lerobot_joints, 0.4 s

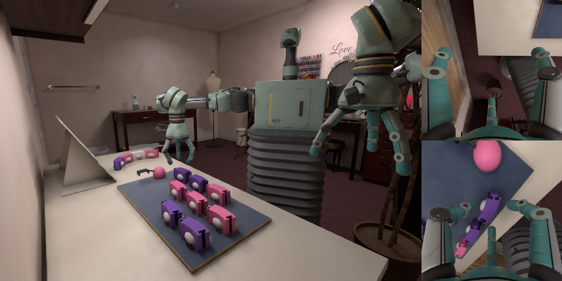R joints 69 83 -63 130 -129 118 35, 327 -399 100, 0 -1 -100, -88 47 0, 63, tips 0 -39 146, 34 20 146, -34 20 146. L joints 111 27 -97 82 -111 117 -74, 547 144 233, 0 0 -100, 0 -100 0, 142, tips 0 82 147, 71 -41 147, -71 -41 147. Torso joints 257. Base. Camera 1026 7 356, -91 -35 -22, -35 94 -2
{"right_j1.pos": 68.8, "right_j2.pos": 83.0, "right_j3.pos": -63.5, "right_j4.pos": 130.0, "right_j5.pos": -128.7, "right_j6.pos": 118.4, "right_j7.pos": 34.8, "right_grip.pos": 45, "right_thumb_x.pos": 0.0, "right_thumb_y.pos": -39.5, "right_thumb_z.pos": 146.4, "right_index_x.pos": 34.2, "right_index_y.pos": 19.8, "right_index_z.pos": 146.4, "right_middle_x.pos": -34.4, "right_middle_y.pos": 20.1, "right_middle_z.pos": 146.3, "left_j1.pos": 110.6, "left_j2.pos": 26.6, "left_j3.pos": -97.1, "left_j4.pos": 81.7, "left_j5.pos": -111.2, "left_j6.pos": 116.5, "left_j7.pos": -74.3, "left_grip.pos": 100, "left_thumb_x.pos": 0.0, "left_thumb_y.pos": 82.0, "left_thumb_z.pos": 146.6, "left_index_x.pos": 71.1, "left_index_y.pos": -41.1, "left_index_z.pos": 146.5, "left_middle_x.pos": -71.1, "left_middle_y.pos": -41.0, "left_middle_z.pos": 146.5, "t1.pos": 257.1, "forward.pos": 0.0, "left.pos": 0.0, "turn_left.pos": 0.0}

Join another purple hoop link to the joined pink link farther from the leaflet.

{"right_j1.pos": 70.1, "right_j2.pos": 80.4, "right_j3.pos": -66.7, "right_j4.pos": 132.5, "right_j5.pos": -129.2, "right_j6.pos": 116.4, "right_j7.pos": 36.7, "right_grip.pos": 45, "right_thumb_x.pos": 0.0, "right_thumb_y.pos": -40.3, "right_thumb_z.pos": 146.4, "right_index_x.pos": 34.8, "right_index_y.pos": 19.9, "right_index_z.pos": 146.2, "right_middle_x.pos": -34.5, "right_middle_y.pos": 20.3, "right_middle_z.pos": 146.3, "left_j1.pos": 110.7, "left_j2.pos": 26.6, "left_j3.pos": -97.1, "left_j4.pos": 81.7, "left_j5.pos": -111.2, "left_j6.pos": 116.6, "left_j7.pos": -74.3, "left_grip.pos": 100, "left_thumb_x.pos": 0.0, "left_thumb_y.pos": 82.0, "left_thumb_z.pos": 146.6, "left_index_x.pos": 71.1, "left_index_y.pos": -41.1, "left_index_z.pos": 146.5, "left_middle_x.pos": -71.1, "left_middle_y.pos": -41.0, "left_middle_z.pos": 146.5, "t1.pos": 255.8, "forward.pos": -0.1, "left.pos": 0.0, "turn_left.pos": 0.0}
